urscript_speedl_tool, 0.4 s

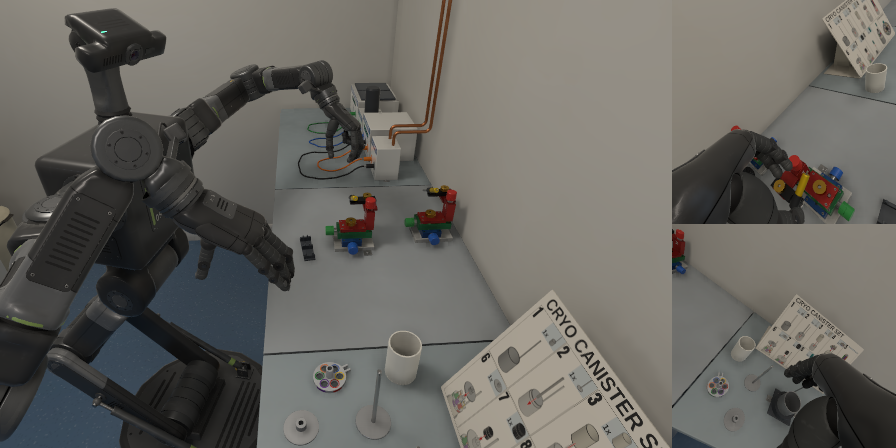R -124 388 438, 0 100 0, 100 0 3, 96, tips 15 -12 123, 21 106 124, 4 106 125, -13 107 122, -28 104 102. L 23 487 1032, -10 97 -23, -92 0 39, 41, tips 14 -19 125, 24 -75 126, 6 -75 126, -10 -40 66, -22 -39 59. Base. Camera 746, 1 57 82, 100 -2 0

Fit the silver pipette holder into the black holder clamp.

speedl(in_tool([0.000, 0.000, 0.000, 0.00, 0.00, 0.00]), a=5) # right
rq_move(0) # right
set_thumb([0.000, 0.000, 0.000]) # right
set_index([0.000, 0.000, 0.000]) # right
set_middle([0.000, 0.000, 0.000]) # right
set_ring([0.000, 0.000, 0.000]) # right
set_little([0.000, 0.000, 0.000]) # right
speedl(in_tool([0.064, 0.073, -0.173, -0.10, -0.47, 0.89]), a=5) # left
rq_move(146) # left
set_thumb([0.000, 0.000, 0.000]) # left
set_index([0.000, 0.000, 0.000]) # left
set_middle([0.000, 0.000, 0.000]) # left
set_ring([0.000, 0.000, 0.000]) # left
set_little([0.000, 0.000, 0.000]) # left
set_base([0.000, 0.000, 0.000])
